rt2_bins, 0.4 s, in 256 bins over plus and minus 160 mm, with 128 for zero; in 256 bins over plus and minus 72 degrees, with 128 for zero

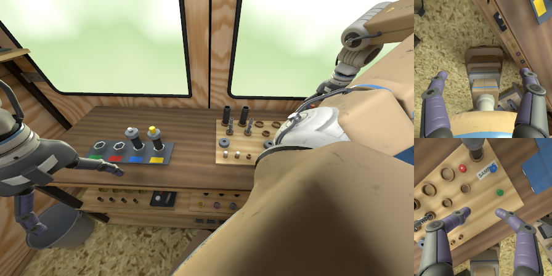R 7 -731 199, -1 -14 -99, -100 6 0, 43, tips 0 -30 145, 0 30 146. L 346 -3 253, 0 0 -100, 0 -100 0, 126, tips 0 75 146, 0 -74 147. Base. Head -52 45. Camera 73 -69 541, 44 -55 -71, -79 -62 0

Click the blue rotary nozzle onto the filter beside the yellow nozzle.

0 128 128 128 128 128 128 167 128 128 128 128 128 128 128 128 128 128 128 128 0 128 128 128 128 128 128 102 108 128 128 128
